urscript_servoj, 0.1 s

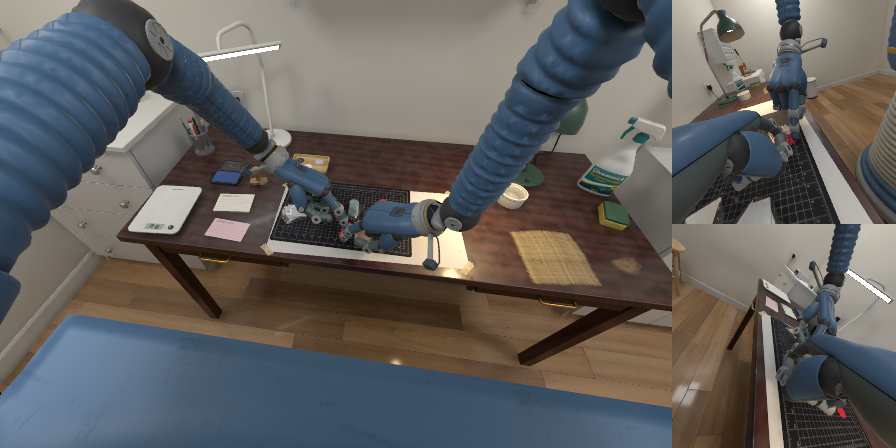R joints 115 -9 6 107 -52 37 -2, 597 -37 15, 12 4 -99, 43 90 9, 0, tips 56 124 151, 50 176 193, 9 64 103, -19 60 95. L joints 100 9 7 64 -139 59 67, 667 166 19, -26 -12 -96, -13 99 -9, 0, tips 56 -124 151, 50 -176 193, 9 -65 103, -18 -60 95. Torso joints 294. Camera 100 13 704, 64 9 -76, 15 -99 0
servoj([2.0001, -0.1511, 0.1068, 1.8728, -0.9134, 0.6420, -0.0400]) # right
rq_move(255) # right
set_thumb([0.056, 0.124, 0.151]) # right
set_index([0.050, 0.176, 0.193]) # right
set_middle([0.009, 0.064, 0.103]) # right
set_ring([-0.019, 0.060, 0.095]) # right
servoj([1.7483, 0.1488, 0.1172, 1.1162, -2.4220, 1.0211, 1.1660]) # left
rq_move(255) # left
set_thumb([0.056, -0.124, 0.151]) # left
set_index([0.050, -0.176, 0.193]) # left
set_middle([0.009, -0.065, 0.103]) # left
set_ring([-0.018, -0.060, 0.095]) # left
set_torso([0.294])

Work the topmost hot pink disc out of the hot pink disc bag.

servoj([1.9940, -0.1532, 0.1052, 1.8695, -0.9064, 0.6466, -0.0456]) # right
set_thumb([0.055, 0.124, 0.151]) # right
set_index([0.050, 0.176, 0.194]) # right
servoj([1.7441, 0.1467, 0.1164, 1.1080, -2.4218, 1.0235, 1.1691]) # left
